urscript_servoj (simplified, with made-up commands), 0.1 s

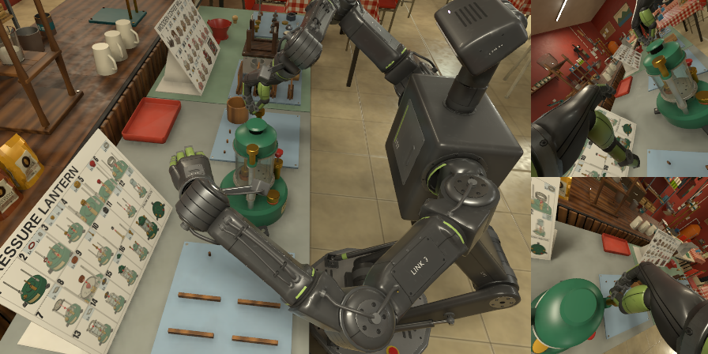R joints 124 20 -99 102 86 -101 111, 474 -74 273, 1 0 -100, 82 -57 1, 0, tips 28 48 118, 23 56 125, 6 61 125, -10 43 56, -22 42 51. L joints 78 49 -54 80 115 -69 -41, 565 189 243, 13 -35 -93, -36 85 -37, 96, tips 15 24 116, 21 -118 117, 4 -118 118, -12 -119 114, -28 -114 95. Torso joints 338. Base. Camera 411 702 808, 3 -71 -71, -99 -9 5
right: servoj([2.1607, 0.3573, -1.7332, 1.7784, 1.5082, -1.7630, 1.9294])
right: rq_move(255)
right: set_thumb([0.028, 0.048, 0.118])
right: set_index([0.023, 0.056, 0.125])
right: set_middle([0.006, 0.061, 0.125])
right: set_ring([-0.010, 0.043, 0.056])
right: set_little([-0.022, 0.042, 0.051])
left: servoj([1.3597, 0.8543, -0.9488, 1.3908, 2.0063, -1.1966, -0.7109])
left: rq_move(0)
left: set_thumb([0.015, 0.024, 0.116])
left: set_index([0.021, -0.118, 0.117])
left: set_middle([0.004, -0.118, 0.118])
left: set_ring([-0.012, -0.119, 0.114])
left: set_little([-0.028, -0.114, 0.095])
set_torso([0.338])
set_base([0.000, 0.000, 0.0000])

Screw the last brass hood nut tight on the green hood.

right: servoj([2.1596, 0.3559, -1.7329, 1.7773, 1.5088, -1.7646, 1.9285])
right: rq_move(252)
right: set_thumb([0.016, 0.039, 0.122])
right: set_index([0.023, 0.053, 0.124])
right: set_middle([0.006, 0.056, 0.123])
right: set_ring([-0.010, 0.042, 0.056])
right: set_little([-0.021, 0.041, 0.051])
left: servoj([1.3597, 0.8551, -0.9487, 1.3931, 2.0062, -1.1962, -0.7097])
left: set_thumb([0.016, 0.024, 0.116])
left: set_index([0.021, -0.118, 0.116])
left: set_little([-0.028, -0.116, 0.093])
set_base([0.000, 0.000, -0.0004])
